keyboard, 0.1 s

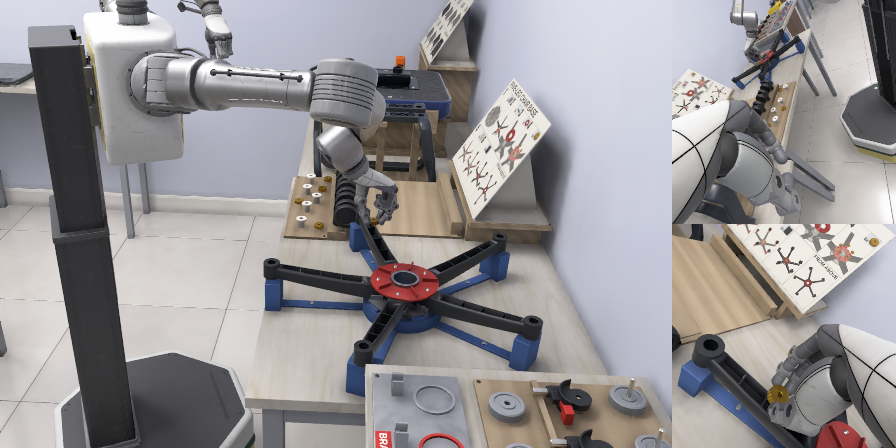R 115 701 1394, 0 100 0, 92 0 39, 17, tips 16 34 134, 26 68 136, 7 66 135, -11 47 60. L -361 528 2119, 0 100 0, -54 0 84, 4, tips 17 -36 122, 19 -66 124, 7 -47 80, -11 -43 71. Base. Camera 1620, 2 46 89, 100 -4 0

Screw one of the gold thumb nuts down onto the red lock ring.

R> d2 f1 s23 q1 x15 L> x1
